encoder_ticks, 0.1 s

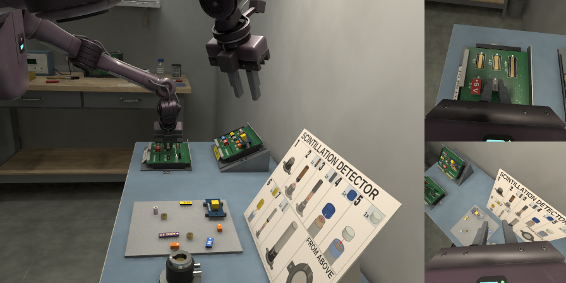R joints 99 62 -83 105 -74 1 -77, 568 -230 1192, 43 25 -87, 52 -85 1, 31. L joints 56 38 -75 52 -61 -46 -11, 580 433 846, 14 49 -86, 96 -26 1, 12. Torso joints 844. Base. Camera 226 -864 1321, 37 87 -32, 93 -38 4
3174,2754,1106,3242,1205,2059,1174,31,2689,2480,1192,2636,1351,1530,1919,12,844,0,0,2048

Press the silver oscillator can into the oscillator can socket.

3173,2756,1106,3245,1207,2059,1174,31,2690,2485,1194,2644,1347,1526,1923,27,844,0,0,2048
